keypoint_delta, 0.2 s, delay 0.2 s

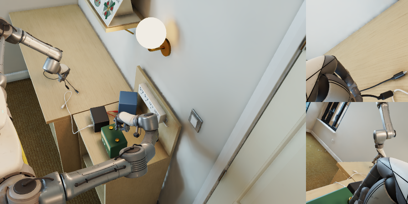R -38 1235 942, -33 94 10, -79 -33 51, 0, tips 22 47 87, 19 49 133, 6 47 80, -11 43 71. L -414 1289 1338, -22 97 12, -46 0 -89, 0, tips 19 -46 123, 20 -59 124, 7 -48 67, -11 -47 60. Base. Camera 2153, 9 73 68, 99 -13 0

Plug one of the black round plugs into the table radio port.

R500500500t500501500i500502500m500500500r500500500 L438535532524506487524506487t501490496i502509496m500500501r500500500 B500500500
